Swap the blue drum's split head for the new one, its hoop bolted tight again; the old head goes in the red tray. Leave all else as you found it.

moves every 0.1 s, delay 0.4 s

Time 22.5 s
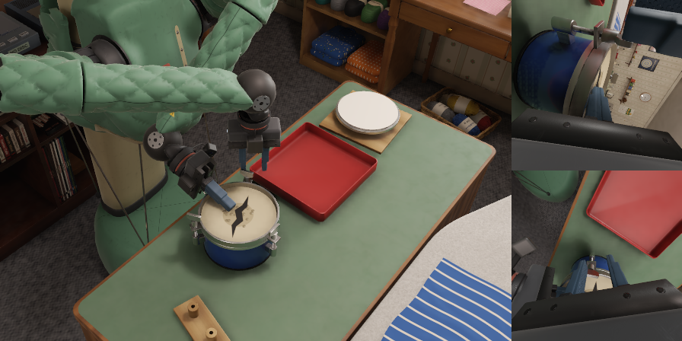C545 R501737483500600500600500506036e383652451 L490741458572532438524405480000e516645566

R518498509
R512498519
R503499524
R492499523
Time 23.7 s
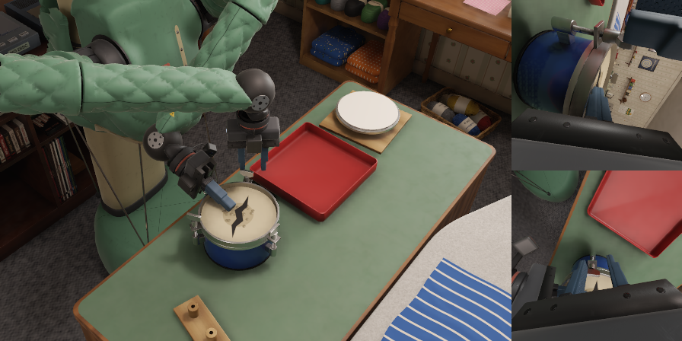C545 R501736483500600500600500506036e382652451 L490741458572532438524405480000e516645566

R504499499
hold
hold
R500487500
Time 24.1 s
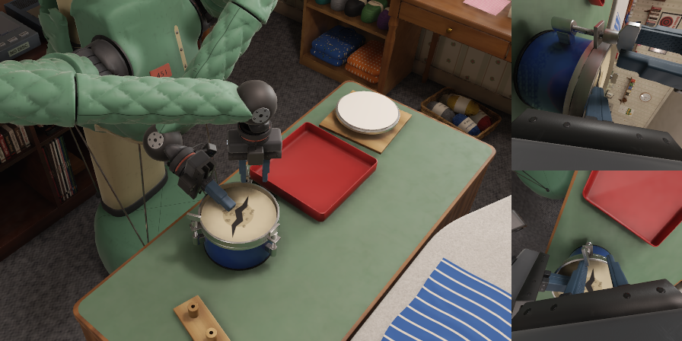C545 R503736474500600501600500506036e383655449 L490741458572532438524405480000e517645566

R501477496500502500495
R505481481500513500500
R509491465500524500495
R512498457500528500500
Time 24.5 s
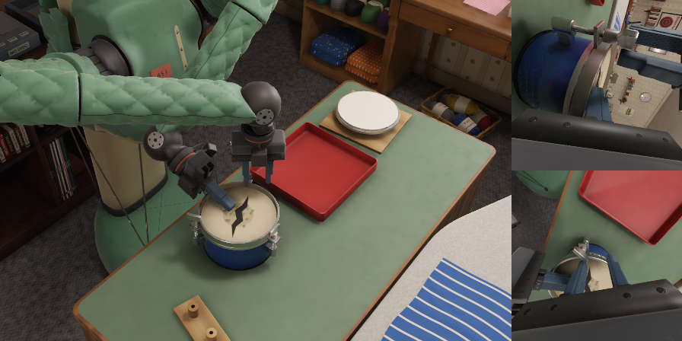C545 R504736473500600500600500506036e383655449 L490741458572532438524405480000e516645566

R512499455500529500496e510502498
R511499456499529500500e512502498
R510500458499528500500
R508505468499522500500
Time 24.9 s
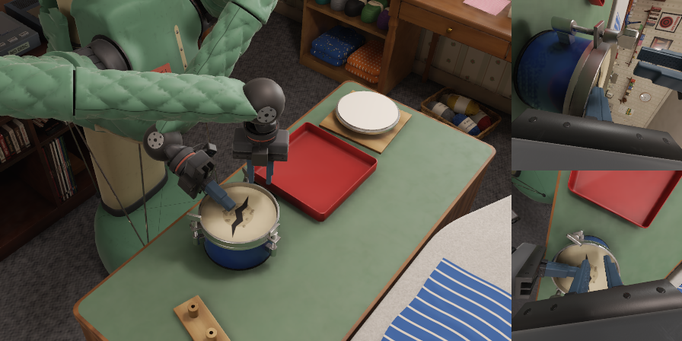C545 R506730465500600501599500487026e383652451 L490741458572532438524405480000e516645566

R506511479499514500500
R503516490499507500500
R501516497500502499497
R499510501500500499497
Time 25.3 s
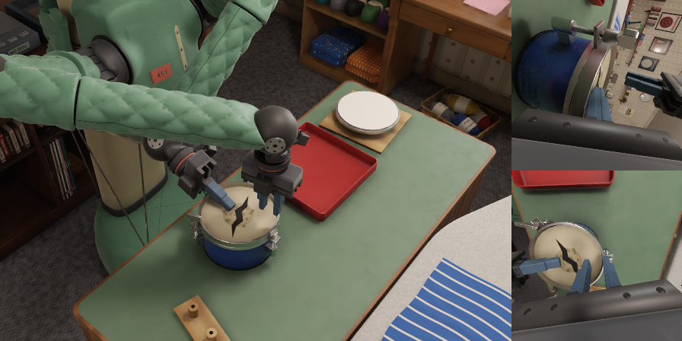C545 R511730445500600501584501446022e387652451 L490741458572532438524405480000e516645566

R499502501499500500497
hold
hold
hold
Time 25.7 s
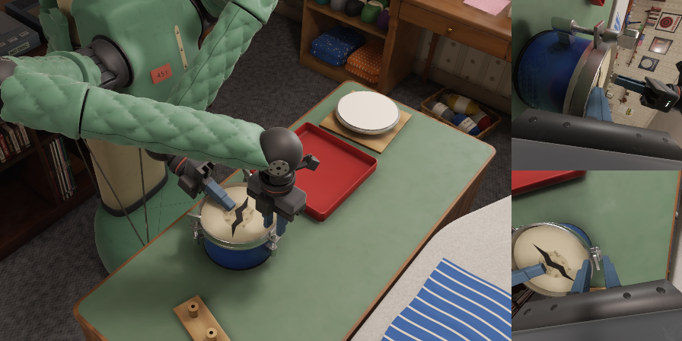C545 R512736439500600500576500435022e390653450 L490741458572532438525405480000e516645566

hold
R500499502500500500481
R500499502501496500500
R500499502501480500500
R500499502500463500500
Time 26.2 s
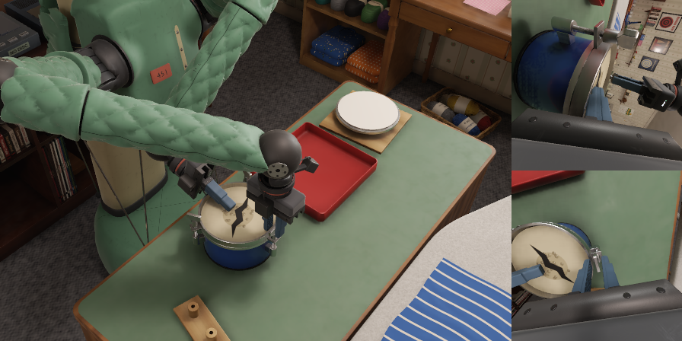C545 R512737439500600500576500435019e390653450 L490741458572532438525405480000e516645566

R500499502500451500500e499523485
R500500502500449500532
R499500502500469500500
R499500502500489500500
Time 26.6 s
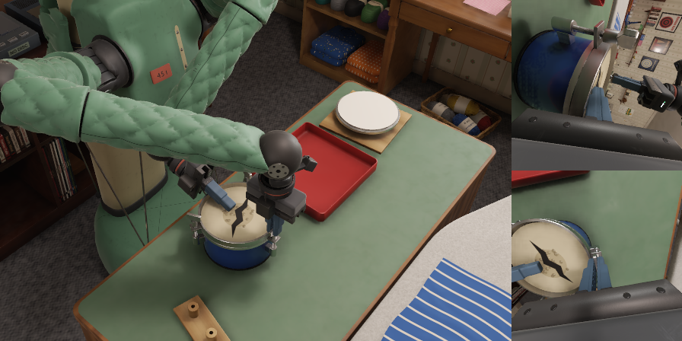C545 R512737439500600500580500440004e389654449 L490741458572532438525405480000e516645566

hold
hold
hold
R502498499
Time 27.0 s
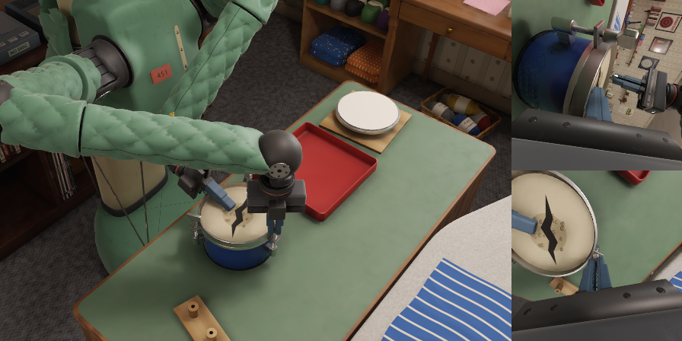C545 R512737439500600500600500505006e388661445 L490741458572532438524405480000e516645566

R508498492
R514499485
R519499490
R520499502
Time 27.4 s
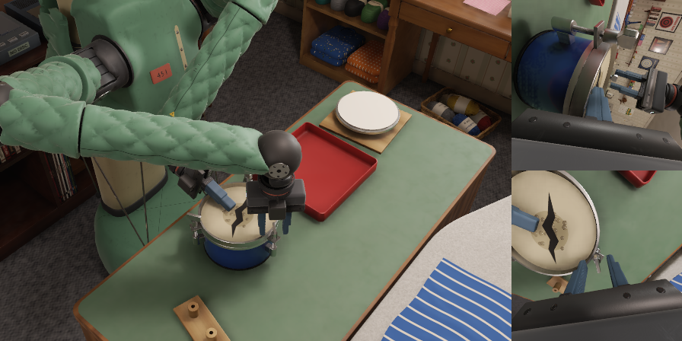C545 R512738439500600500600500507036e388661445 L490741458572532438524405480000e516645566

R515498514
R509498523e511500501
R498498524
R489498522
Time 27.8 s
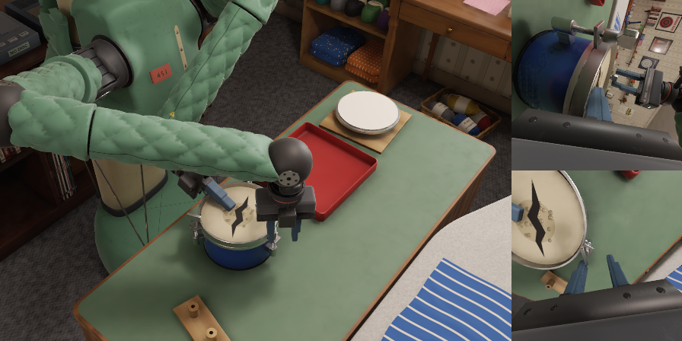C545 R518738434500600500600500507037e394661445 L490741458572532438524405480000e516645566

R482498511
R480499499
R485499486
R493499478
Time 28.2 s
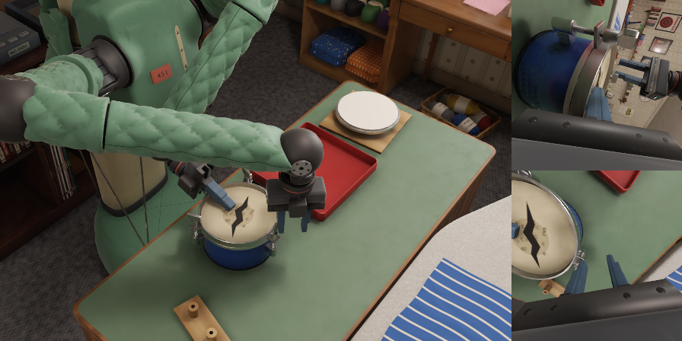C545 R522738440500600500600500507036e397659446 L490741458572532438525405480000e516645566

R504499478
R513499482
R519499495
R519498507500500500500e522503499
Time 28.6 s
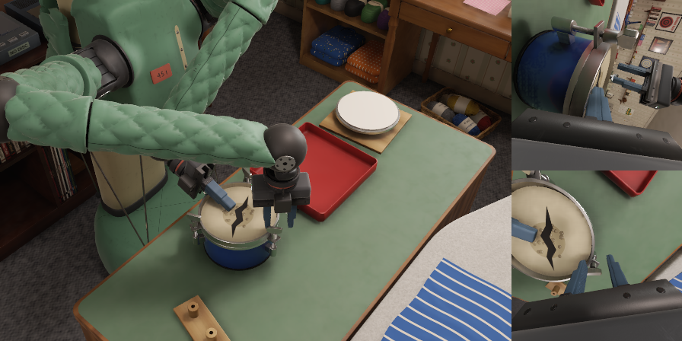C545 R514737442500600500600500507036e390660445 L490741458572532438524405480000e516645566

R513498518
R503499524
R493498524
R485498518
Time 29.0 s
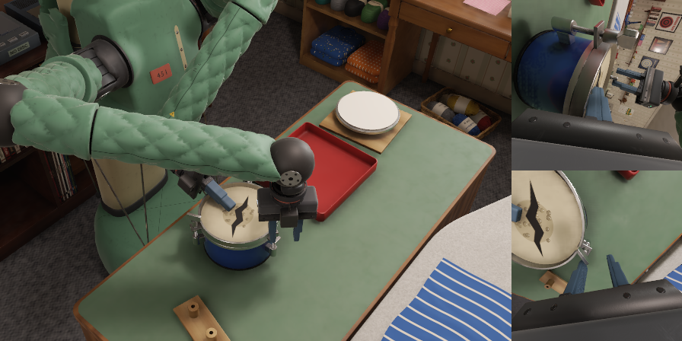C545 R518737434500600500600500507037e395661445 L490741458572532438524405480000e516645566

R481498505
R481498493
R489499482
R498499477
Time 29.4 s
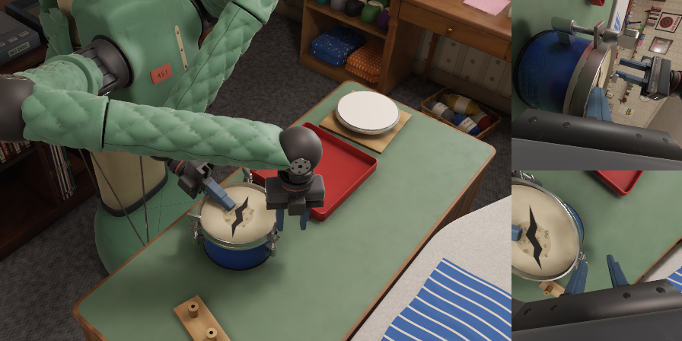C545 R521737443500600500600500507036e396659446 L490741458572532438525405480000e516645566

R509499480
R516499488
R519499500e522503499
R517498511e520502500
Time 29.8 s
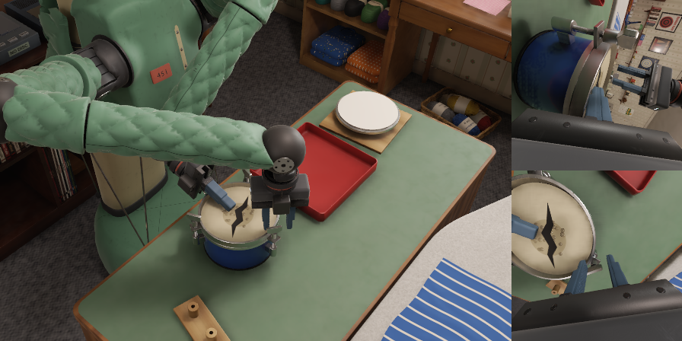C545 R514737440500600500600500507036e390660445 L490741458572532438524405480000e516645566

R509498522
R500498526
R490498522
R482498512
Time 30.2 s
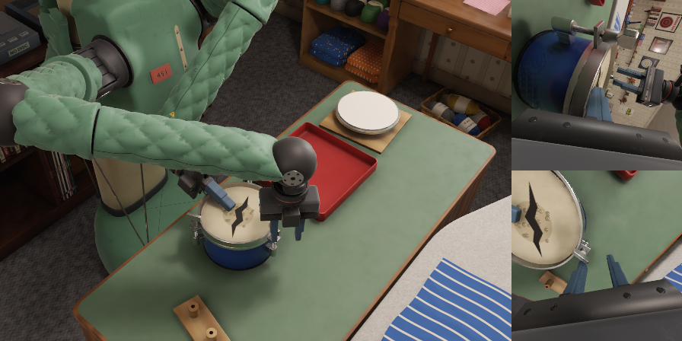C545 R518737434500600501600500507037e395661445 L490741458572532438524405480000e516645566

R480498499 L499511502
R483499488
R493499479
R503499476
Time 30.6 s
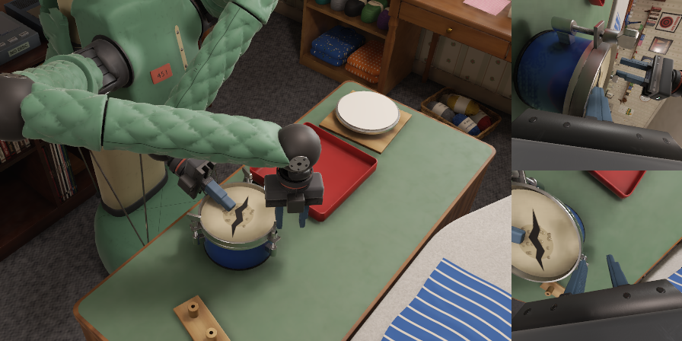C545 R520737443500600500600500507036e396659446 L490741458572532438525405480000e516645566

R513499483
R518499493e522505498
R518498507e521502500
R514498517e517499502
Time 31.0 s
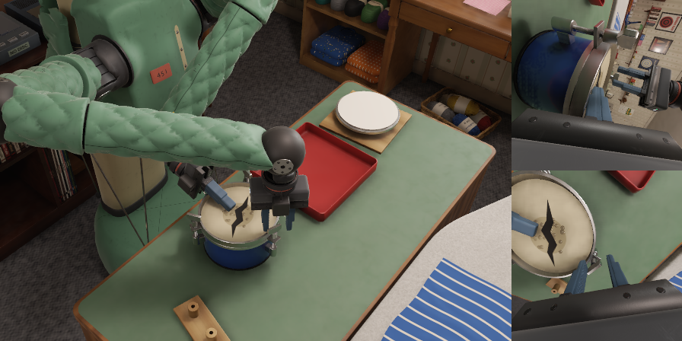C545 R514737439500600501600500507036e390660445 L490741458572532438524405480000e516645566

R505498524e508498502
R495498525e498499500
R486498519
R481499507
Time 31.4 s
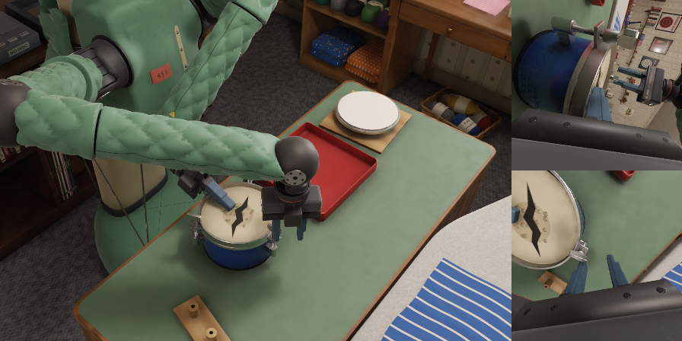C545 R520737435500600501600500507037e396661445 L490741458572532438524405480000e516645566

R481499493
R487498483
R497499478
R507499478
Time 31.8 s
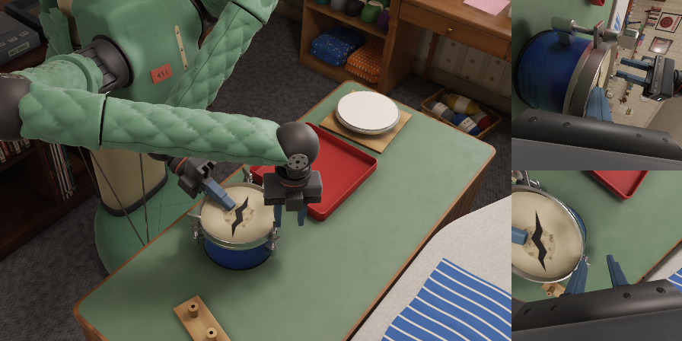C545 R520737443500600500600500507036e395659446 L490741458572532438525405480000e516645565

R516499487
R520499499
R516498512
R510498520
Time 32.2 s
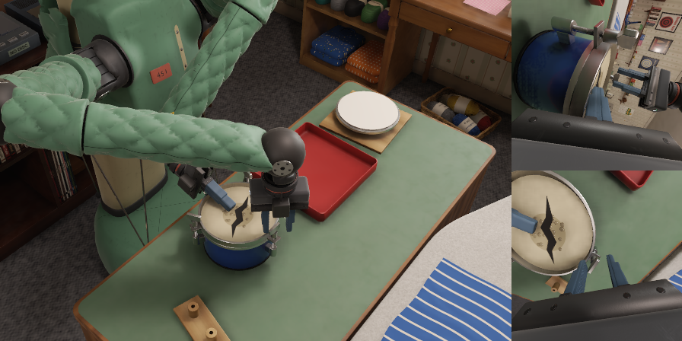C545 R514736438500600501600500507036e390661445 L490741458572532438524405480000e516645566

R504498514
R501499506
hold
hold
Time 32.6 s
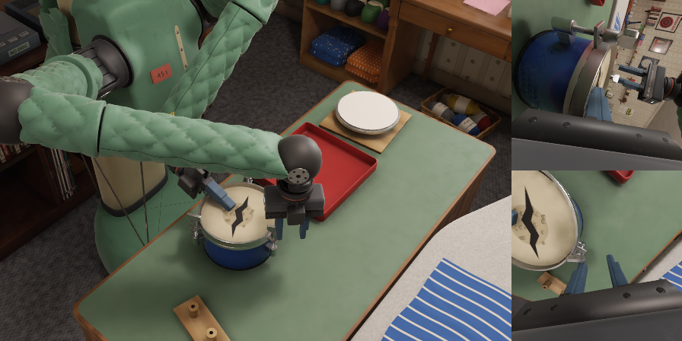C545 R521737436500600501600500507036e397660446 L490741458572532438525405480000e516645566

R500488501e502504498 L499499502
R498479501500502501500 L499488503
R493481501500513505500 L495478506
R487487502500526509503e510491506 L488473512
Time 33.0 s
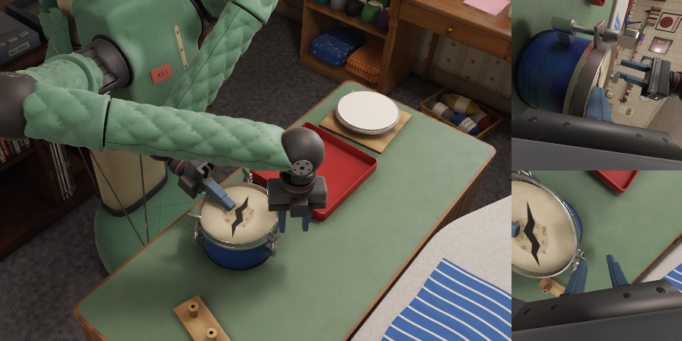C545 R522736440500600500600500507036e398659446 L490741458572532438524405480000e516645566

R483492503502533511500e508504497 L476481522e492490505
R480498501504537512500e508508495 L467491529e486492500
R482503499505536511500e508505497 L467499530e488495498
R487506501504529509500e508503498 L477503528499502500511e494498499
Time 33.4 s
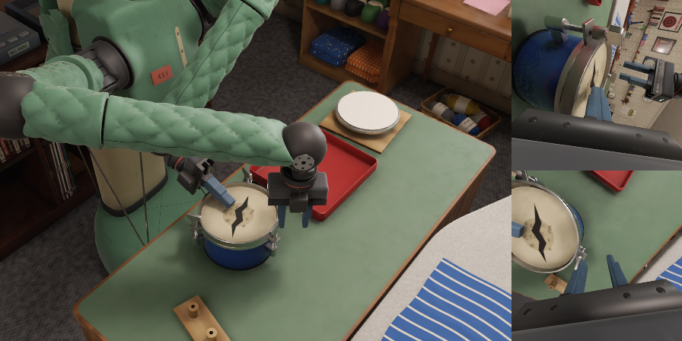C545 R521731439497600501600503498036e398657448 L490737458571535439526406477000e518643569

R493516502503517506500 L491507523497510499500e508499506
R498525503501505502500 L506510516496519497522e524501514
R500528502 L516514514495524496500e535505518
R500523501 L519516513495525496508e540509518
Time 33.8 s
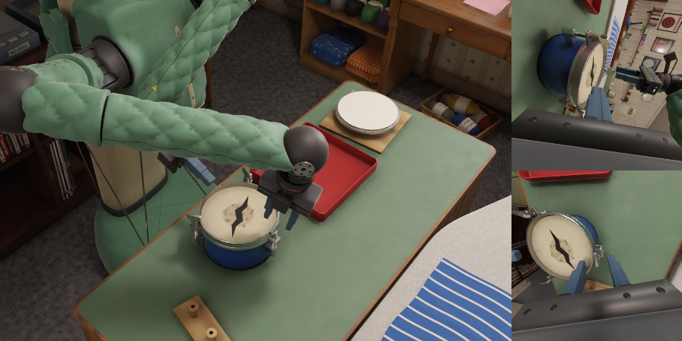C545 R513730439483598512584521450039e399656448 L477732469571535439527406477000e513637572

R499514501 L518516512495523497500e542513517
L514513510496519497500e537515514
L508507507498511498500
hold
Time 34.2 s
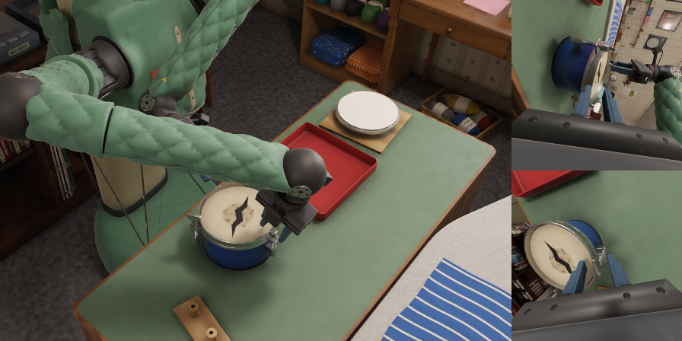C545 R512738440480596517574526438039e400659447 L477736476558530425519405477022e521636579

L499499501
hold
hold
hold
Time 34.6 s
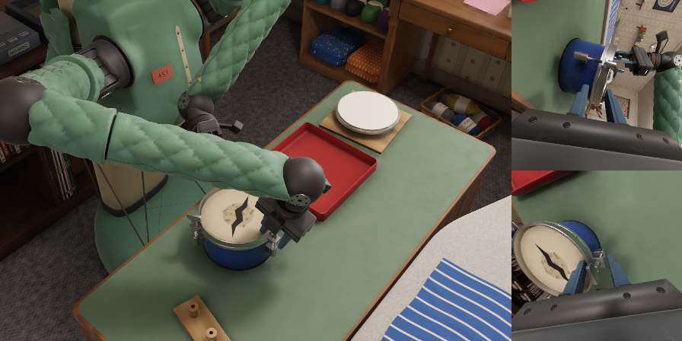C545 R512744439480597517574526438039e400660446 L485742480533522408507403479030e534639586

L501499502
R500498502 L501499501
hold
hold
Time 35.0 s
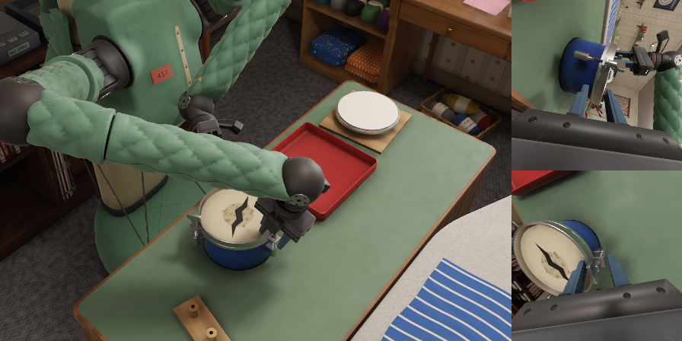C545 R511744439480597517574526438039e400660446 L484742480533523408507403479030e534639586

hold
hold
R498498501500500500461
hold
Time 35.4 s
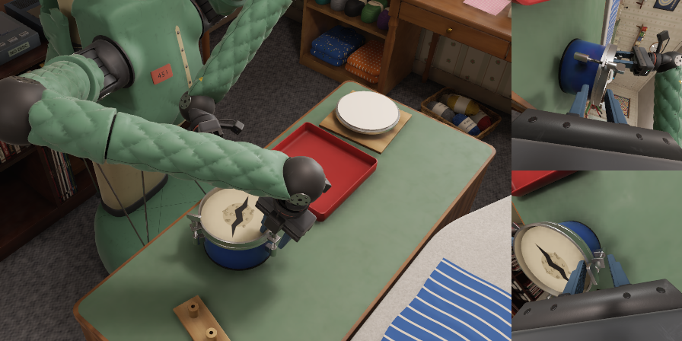C545 R512743439480597517574526438039e400660446 L485743480533523408507403479030e535639586

hold
hold
hold
hold
hold
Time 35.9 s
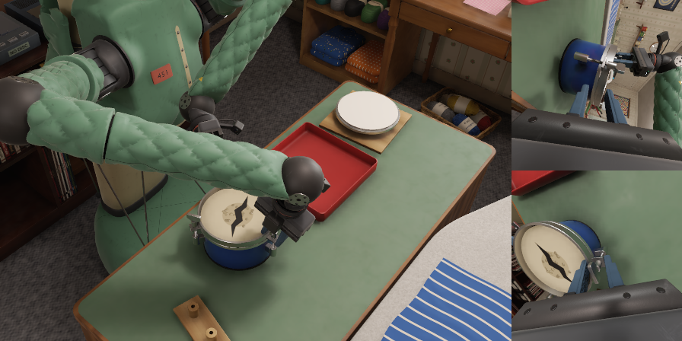C545 R511743439481597517574526438028e400660446 L485743480533523408507403479030e535639586

hold
R500498502
R500496502
R500492502
R500487501
R499477501
R499468502
R500458502
R500451502
R500448502
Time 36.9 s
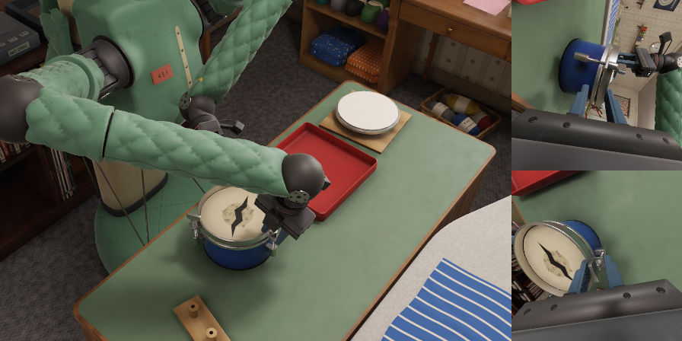C545 R511742439481597517574525438028e399659446 L485743480533523408507403479030e535639586

R500450501e507491507
R500459502e508495505
R499469501
R499482501
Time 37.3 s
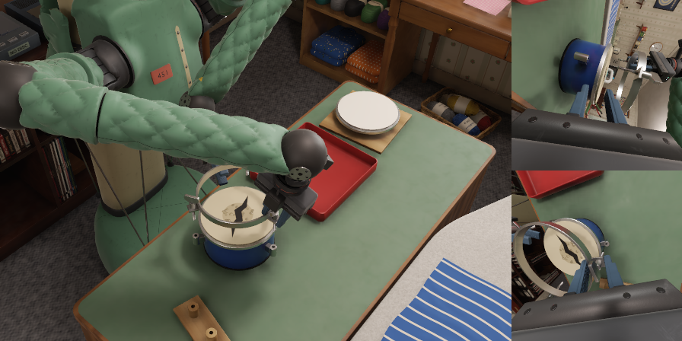C545 R511725439481597517574525438028e397653450 L485743480533522408507403479030e535639586

R500492502
hold
hold
hold
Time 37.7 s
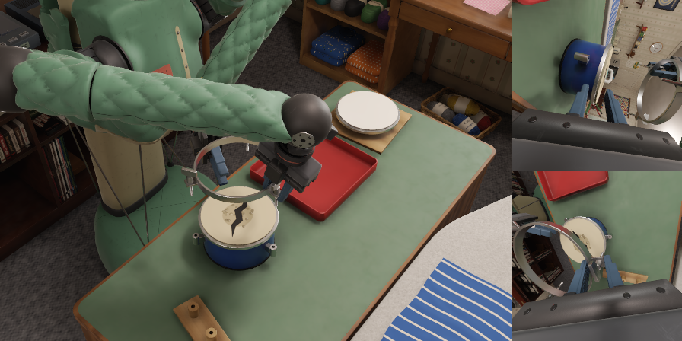C545 R511709439481597517574525438028e397649454 L485743480533523408507403479030e535639586

R499497502501500502500
L500499501
L502500495
L503501489
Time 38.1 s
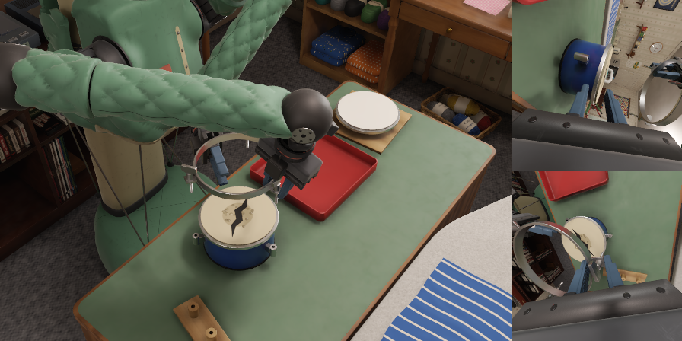C545 R512706439481597517574525438028e397648454 L485743480533523408507403479030e535639586

L503501489
L503501491e502508492
L503501493e502507493
L502500494e503507494
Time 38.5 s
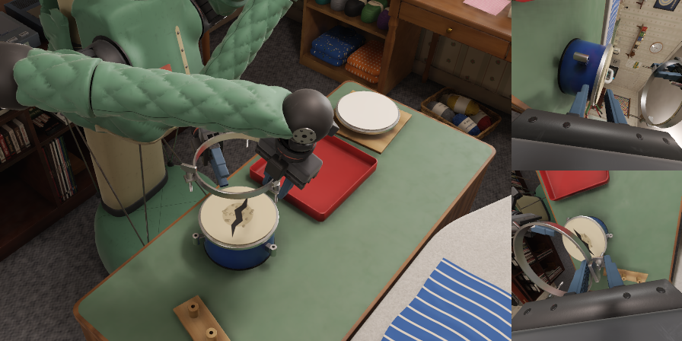C545 R511706439480597517574526438028e398648454 L485743479533523408507403479030e535640586

L501500497e503506495
Le502505496
hold
L499498502499500500470
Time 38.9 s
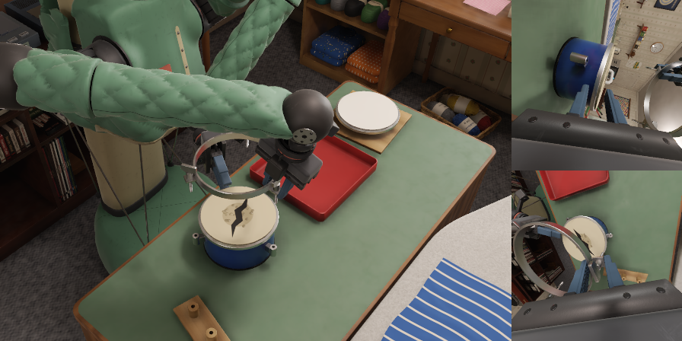C545 R511706439480597517574526438028e398648454 L487744474533522408507403479030e535642583

hold
hold
L500499501
hold
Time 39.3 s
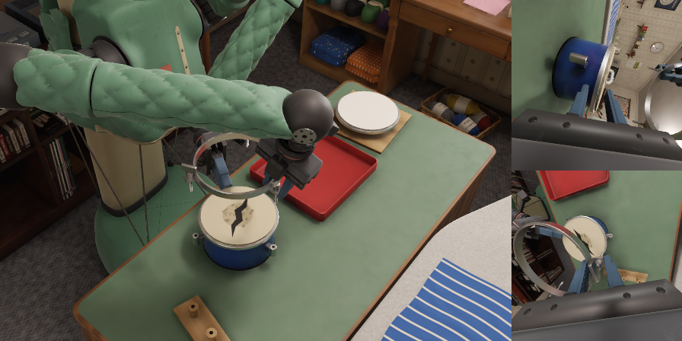C545 R511706439480597517574526438028e398648454 L487744473533522408507403479030e535642583

hold
L500488501
L501476500500500500500e500490512
L502464500494500498500e500488514
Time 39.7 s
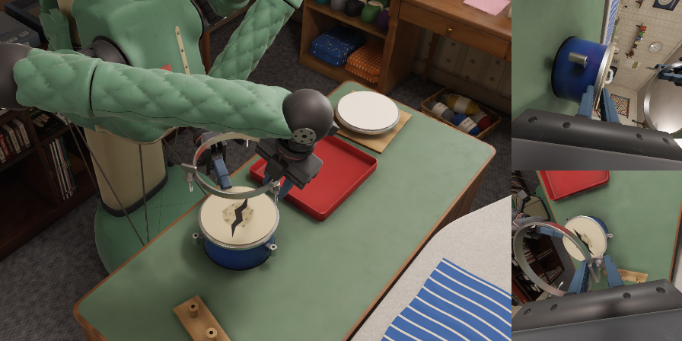C545 R511706439480597517574526438028e398648454 L487744473533521408507402480014e535642583

L505460503490502496500e506492516
L516471512493511497500e528499534
L528487522499519498500e548506553
L534496528502522499500e552510562
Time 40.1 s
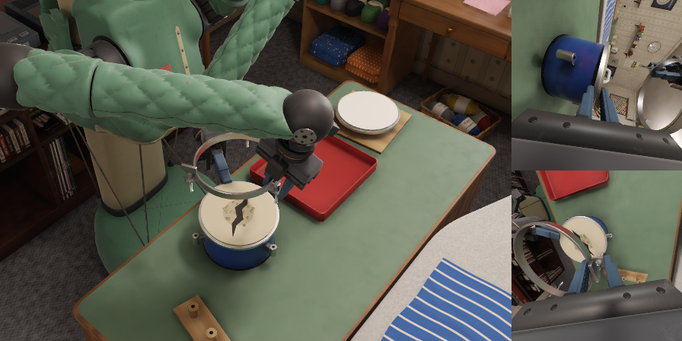C545 R511706439480597517574526438028e398648454 L487738473533520408507402481013e535640586

L533499530503522499500e554519564
L528500527503521499500e556531562
L527501526503520499500e557542562
L527501525503519499500e555552561
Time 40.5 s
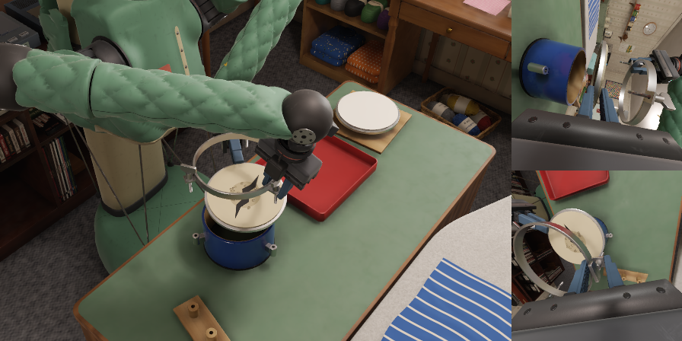C545 R511706439480597517574526438028e398648454 L496728478515512402500401488012e545637602

L527502523503518499500e553562557
L527503521503518499500e550572553
L526503518502516499500
L524503515502514498500
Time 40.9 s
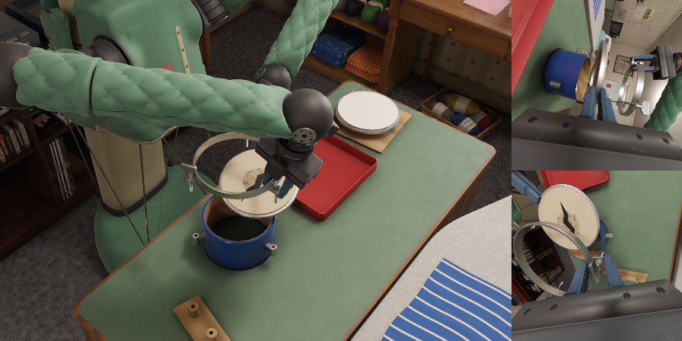C545 R511706439480597517574526438028e397648454 L507728488488516402495401485007e567647631

L521504512502512498500
L520504511502511499500e525581521
L520503512502511499500e518573516
L526506518504514499500e513568517
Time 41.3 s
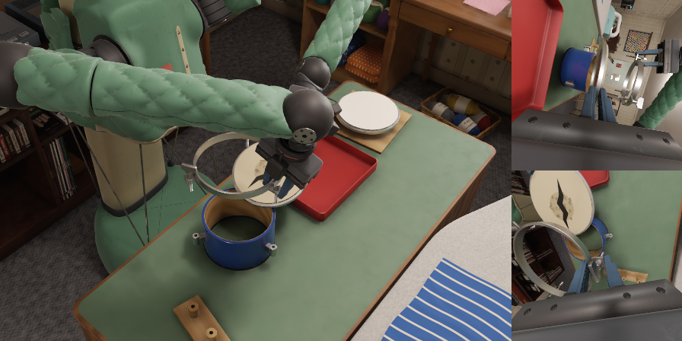C545 R512706439480597517574526438028e397648454 L520730497462521410488402482007e587672654

L533509524505517498500e508560515
L534510527505515498500e504542516
L532510529505512498500e501526516
L525510526505509498500
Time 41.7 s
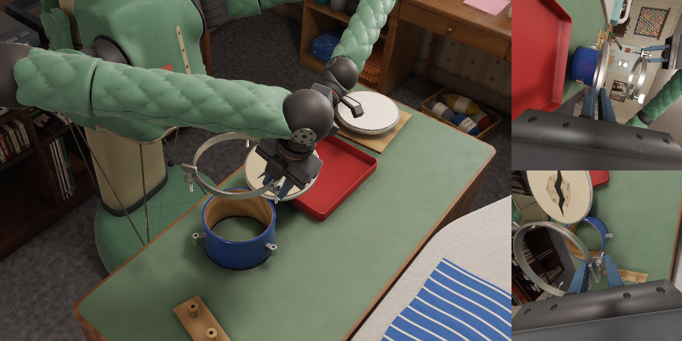C545 R511706439480597517574526438028e397648454 L528731501449525417483403481007e597702665

L519508521505506498500
L511504512503503499500
hold
hold
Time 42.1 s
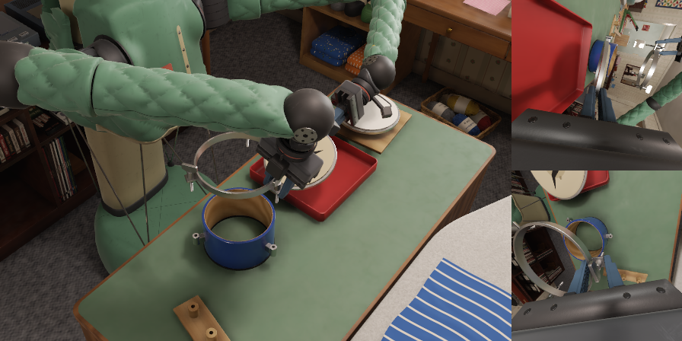C545 R512706440480597517574526438028e397648454 L544737514433534434475406477007e599719675

hold
hold
hold
hold
